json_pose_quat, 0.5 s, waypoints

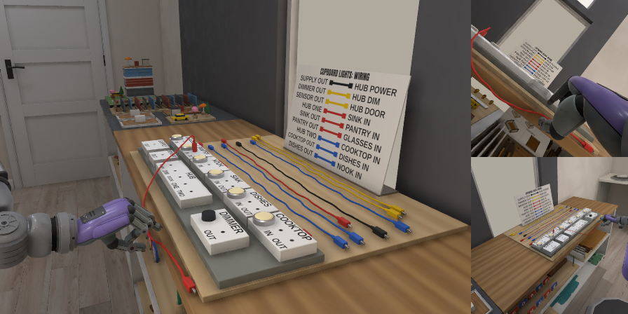R 377 -471 865, 70 -2 -72, 72 -3 70, 13, tips 15 25 122, 15 71 123, 6 37 86, -8 32 78, -18 32 70. Base. Camera 182 -1083 1212, 51 80 -30, 84 -54 -1
{"arm": {"position": [0.377, -0.471, 0.865], "rotation": [0.271, 0.667, 0.643, 0.262], "gripper": 0.013, "thumb": [0.015, 0.025, 0.122], "index": [0.015, 0.071, 0.123], "middle": [0.006, 0.037, 0.086], "ring": [-0.008, 0.032, 0.078], "little": [-0.018, 0.032, 0.070]}, "base": [0.000, 0.000, 0.000]}

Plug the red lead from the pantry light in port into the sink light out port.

{"arm": {"position": [0.367, -0.442, 0.856], "rotation": [0.333, 0.633, 0.612, 0.337], "gripper": 0.014, "thumb": [0.015, 0.024, 0.122], "middle": [0.006, 0.036, 0.086], "little": [-0.017, 0.032, 0.070]}}
